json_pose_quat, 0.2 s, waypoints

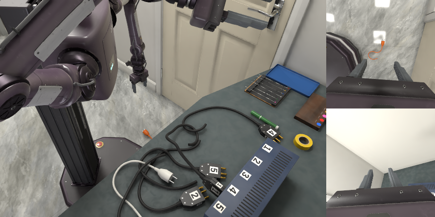R 495 -297 1382, 97 -12 -21, -23 -72 -66, 42. L 158 466 486, 0 0 -100, 70 72 0, 74. Camera 326 -757 1609, -1 68 -73, 100 3 1
{"right": {"position": [0.495, -0.297, 1.382], "rotation": [0.190, -0.707, 0.326, -0.598], "gripper": 0.042}, "left": {"position": [0.158, 0.466, 0.486], "rotation": [0.001, 0.377, 0.926, -0.002], "gripper": 0.074}}

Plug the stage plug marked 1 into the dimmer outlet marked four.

{"right": {"position": [0.495, -0.297, 1.374]}, "left": {"position": [0.159, 0.466, 0.478]}}
